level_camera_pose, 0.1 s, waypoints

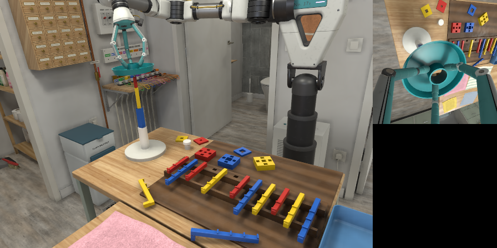R -207 137 945, 13 93 -34, 32 -37 -87, 37, tips 0 -19 198, 24 15 199, -24 15 199. Base. Camera 1339, -3 38 93, 100 7 0
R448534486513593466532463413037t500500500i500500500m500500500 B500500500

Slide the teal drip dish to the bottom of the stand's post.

R448545486515593466536463414023t499514496i473490491m527488491 B500499500
